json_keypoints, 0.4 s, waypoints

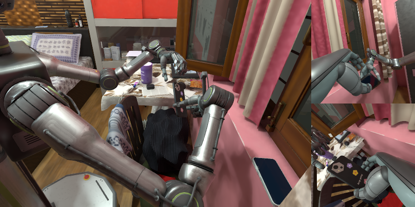R 591 -328 961, -23 83 -51, 90 -2 -44, 72, tips 18 11 148, 28 101 149, 7 100 149, -12 51 67, -26 49 61. L 627 -216 1067, -45 -62 -64, -15 76 -63, 63, tips 18 -15 148, 25 -96 149, 5 -96 149, -15 -97 145, -33 -98 130. Camera 72 -736 1400, 55 63 -55, 75 -66 0
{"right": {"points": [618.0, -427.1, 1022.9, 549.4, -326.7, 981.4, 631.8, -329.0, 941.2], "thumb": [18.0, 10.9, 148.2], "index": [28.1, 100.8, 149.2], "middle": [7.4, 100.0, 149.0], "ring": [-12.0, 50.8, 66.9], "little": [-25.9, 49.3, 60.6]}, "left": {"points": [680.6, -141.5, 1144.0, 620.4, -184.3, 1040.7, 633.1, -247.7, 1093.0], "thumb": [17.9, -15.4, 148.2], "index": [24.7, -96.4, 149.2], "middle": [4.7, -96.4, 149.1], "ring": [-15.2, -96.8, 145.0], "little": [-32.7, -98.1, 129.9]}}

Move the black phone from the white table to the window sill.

{"right": {"points": [619.1, -497.1, 1061.1, 569.7, -408.8, 985.9, 638.4, -429.2, 956.7], "thumb": [20.7, 49.4, 140.7], "index": [26.9, 81.7, 147.3], "middle": [7.4, 79.0, 144.0], "ring": [-12.3, 50.3, 67.0], "little": [-25.2, 48.9, 60.8]}, "left": {"points": [643.1, -108.7, 1164.0, 582.0, -148.9, 1058.8, 596.1, -217.3, 1114.9], "thumb": [18.0, -12.0, 148.0], "index": [24.6, -99.1, 149.1], "middle": [4.8, -99.0, 149.1], "ring": [-15.1, -99.5, 145.0], "little": [-32.8, -102.7, 129.9]}}
